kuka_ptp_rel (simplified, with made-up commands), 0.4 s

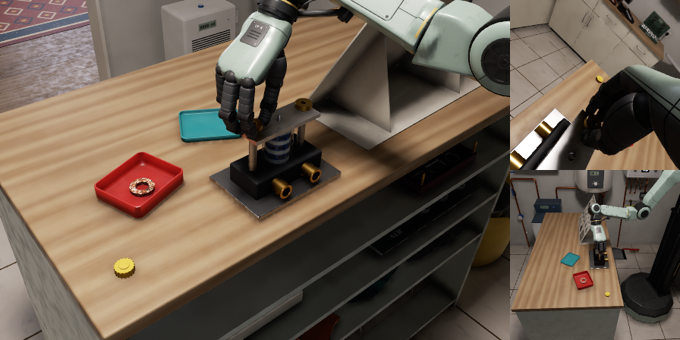R joints 4 27 76 38 -100 -82, 630 82 146, 1 0 -100, 8 100 0, 24, tips 21 35 149, 31 78 150, 8 78 150, -13 48 80. Torso joints 834. Camera 208 685 628, 45 -64 -62, -81 -58 2

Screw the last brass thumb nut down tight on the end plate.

PTP_REL {A1 -0.63, A2 3.51, A3 -5.84, A4 -0.20, A5 -4.14, A6 -9.68}
GRIP(6.3)
SET_thumb({thumb_x 1.0, thumb_y 12.6, thumb_z -4.1})
SET_index({index_x -1.3, index_y -5.3, index_z -2.1})
SET_middle({middle_x 0.0, middle_y -5.8, middle_z -3.1})
SET_ring({ring_x 0.0, ring_y 0.5, ring_z -3.1})
